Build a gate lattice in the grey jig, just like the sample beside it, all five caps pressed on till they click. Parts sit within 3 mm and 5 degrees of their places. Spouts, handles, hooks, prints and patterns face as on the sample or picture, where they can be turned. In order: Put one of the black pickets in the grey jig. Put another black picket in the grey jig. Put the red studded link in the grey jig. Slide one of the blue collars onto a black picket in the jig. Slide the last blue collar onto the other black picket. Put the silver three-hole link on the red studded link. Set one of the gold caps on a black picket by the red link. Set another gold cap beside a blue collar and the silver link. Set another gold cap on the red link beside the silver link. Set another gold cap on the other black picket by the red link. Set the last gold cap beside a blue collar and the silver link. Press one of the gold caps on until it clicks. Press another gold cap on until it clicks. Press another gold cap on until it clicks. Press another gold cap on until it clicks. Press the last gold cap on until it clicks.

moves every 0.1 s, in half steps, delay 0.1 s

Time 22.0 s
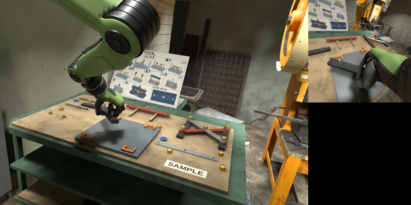C519 R466580443486595527594505534011t517528607i518563609m507545562r490543556e486499367

R567498484510544492500
R564498483512544491500
R562502484512544493500
R560506483514542492500
R550518484514540497500
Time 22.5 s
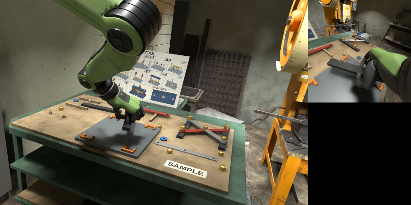C519 R485581439506592538600497492011t517528607i518563609m507545562r490543556e486499368

R536532488512536502500
R520538492504522505500
R506534498498508505500
R498520501
R497506499
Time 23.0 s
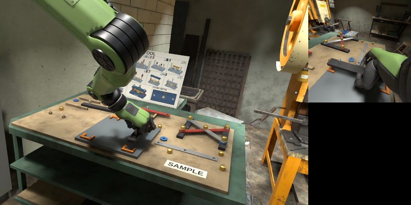C519 R494590437515590542594500467011t517528607i518563609m507545562r490543556e480509365

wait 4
R497496499
hold
R497496499
hold
hold
R497502499499506498500
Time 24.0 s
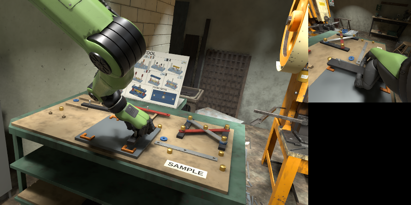C519 R494591437515590541594500467011t517528607i518563609m507545562r490543556e480510365

R495508498497512499500
R495506498497510499500
hold
hold
hold
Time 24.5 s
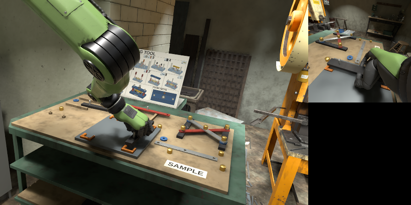C519 R494592437518591538592499461011t517528607i518563609m507545562r490543556e477513366

R497506499e502508499
R497518499e502520499
R497524499e502526499
R497518499e500520500
hold
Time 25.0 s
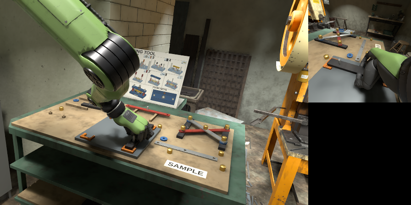C519 R494596436518591539592499461011t517528607i518563609m507545562r490543556e477517366

hold
hold
hold
R498500501500500500500t501511495i502488493
Rt501504498i501495498
Rt500499500i500501500
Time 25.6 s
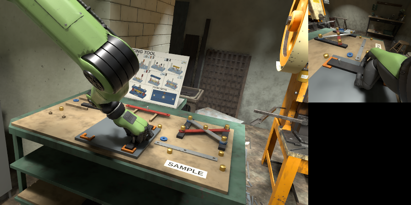C519 R494597436517591538592499461011t517528607i518564609m507545562r490543556e477518366

Rt500498500i500502500
Rt499496500i499503500
Rt499495500i499504499
Rt499495500i499507499m500499505r500499502
Rm500498507r500497507
Rt500499499i500503499m500498507r500498506
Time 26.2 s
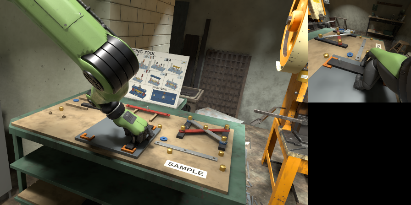C519 R493597436517591538592499461019t516523607i517570608m507544564r490543557e477519366

R502500499m500500506r500497507
Ri500499500m500501505r500499507
Rr500500507
Rr500501506
hold
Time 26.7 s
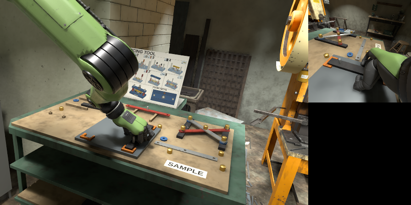C519 R493597436518591538592499461021t516521606i517572608m507544574r490539567e477519366

hold
Rr500501501
Rr500501500
hold
Rr501500500
Rr501500500
Rr501500499
Rr500500499
R504496499502496499500
R504482499502486499500r500500499
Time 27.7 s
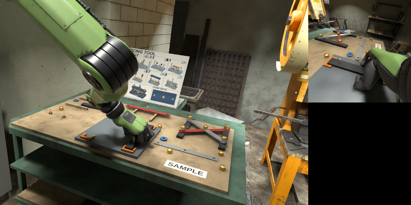C519 R493597436518591538592498461021t516521606i517572608m507544574r491540567e477519366

R504468500501478497500
R504460499500472496500
R502458499499468496500
R500460500499470498500
R501468502498476501500
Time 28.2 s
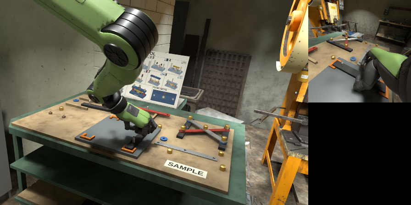C519 R494588436511590541598496482021t516521606i517572608m507544574r491540566e487503368

R498484501498486501500
hold
hold
hold
hold
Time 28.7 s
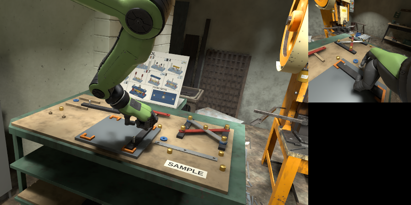C519 R493584436506591542600496494021t516521606i517572608m507544574r491540566e492491374

hold
R503502501
hold
hold
hold
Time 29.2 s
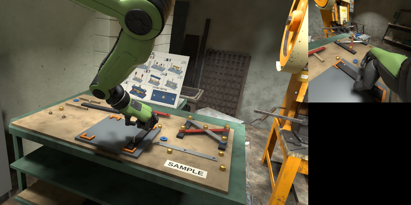C519 R494585436507591541600496493021t516521606i517572608m507544574r491540566e492491374

B500500502
B500500510
B500500523
R499498503 B500500538
B500500551
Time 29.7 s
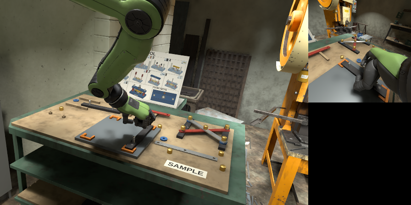C519 R490584442505591542600496498021t516521606i517572608m507544574r491540566e491491378

R497500503 B500500561
B500500567
R498500501 B500500571
B500500572
B500500570
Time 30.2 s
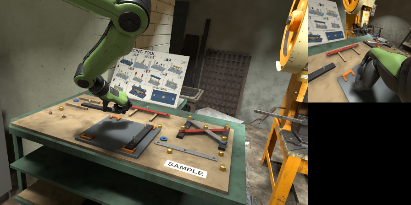C519 R465585468494591542597496522021t516521606i517572608m507544574r491540566e482492404

B500500565
B500500557
B500500546
B500500533
R504498499 B500500519
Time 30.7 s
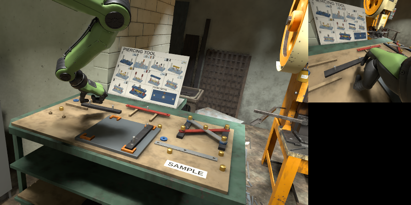C519 R437585486486591539590496543021t516521606i517572608m507544574r491540566e468492428

hold
R502500499
hold
hold
hold
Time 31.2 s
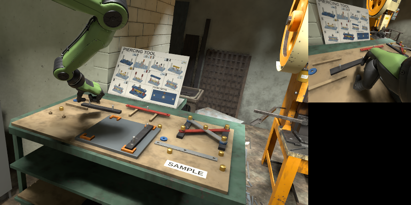C519 R435585487485591539589496545021t516521606i517572608m507544574r491540566e465491432

R500498515497486497500t500499500i500501499
R501498534494472496500
R500500548491466495500i500501500
R498502555492466497500
R498502561493466499500
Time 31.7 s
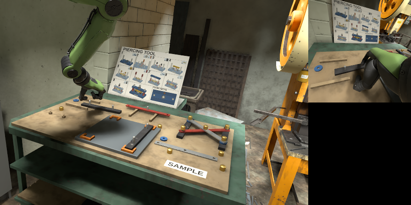C519 R435585495480593531578496562023t516521606i517573607m507544574r491540566e463484440

R500502565491466499500
R504500563492466501500
R506498558490466502500
R509496550488466503500
R514496540489468504500
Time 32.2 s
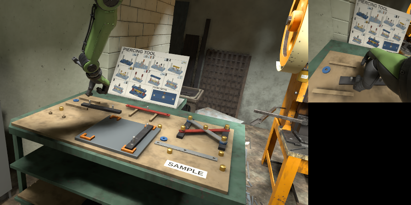C519 R436585511472595515554503584023t516521606i517573608m507544574r491540566e457478449

R515494526490470506500
R517492515488470507500
R519492505486470508500
R521492494487472510500
R523492482485472512500
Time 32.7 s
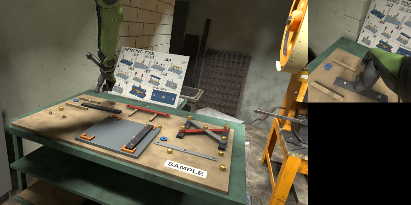C519 R440583515465593494527516595023t516521606i517573608m507544574r491540566e455476451

R527492470485474512500
R531498453486476514500
R529504443486480514500
R523508450492488512500
R516510464499494507500
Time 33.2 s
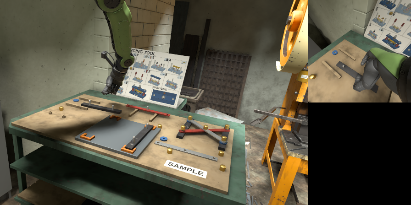C519 R448583504457587474504530595023t516521606i517573608m507544574r491540566e458479447

R507508480500496504500
hold
R498500501500500500500
hold
hold
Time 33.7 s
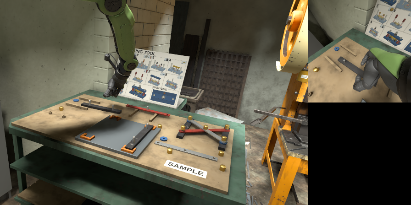C519 R449584500455585473501530595023t516521606i517573608m507544574r491540566e460481444

R500498500
R498504505502502495500
R490514513507506486500
R485520517510510483500
R485522517512514482500
R489524511515518483500
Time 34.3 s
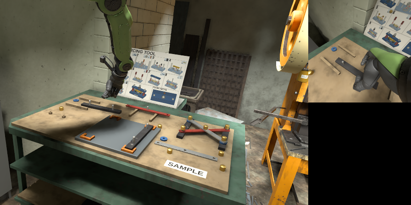C519 R448587502461590479507525596023t516521606i517573608m507544574r491540566e460481445

R493526503518520486500
R496532495520520490500
R498540490522516496500
R501542491517508500500
R500534494511504500500
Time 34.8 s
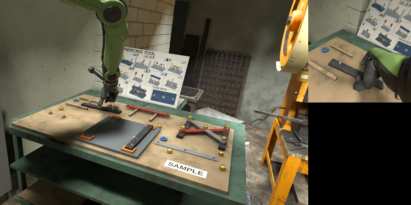C519 R446595504469595501526507596023t516521606i517573608m507544574r491540566e463490435

R497522499
R498508501502500499500
hold
R500498500
hold
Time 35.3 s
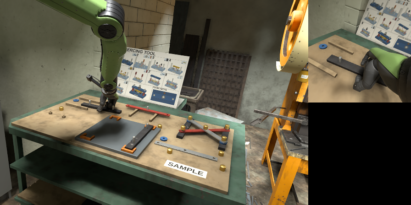C519 R446600503470595506527503596023t516521606i517573608m507544574r491540566e463499430

R499500498t501505500i501495500
R497500497
Ri500495500
R499500498t500502500i500495500
Ri500495500
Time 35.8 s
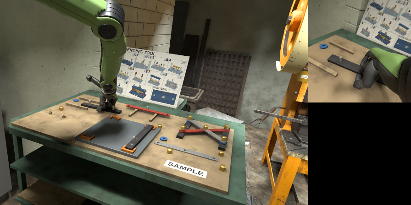C519 R445600503470595506527503596016t517525606i517568608m507544574r491540566e463499430

Rt500502500i500495500
Rt500503500i500501500
Rt500501500i500499499
Rt500504498i501494497m500500499r499500499
Rt501508496i502489495m500500497r500500497
Rt501512495i502486494r500500497
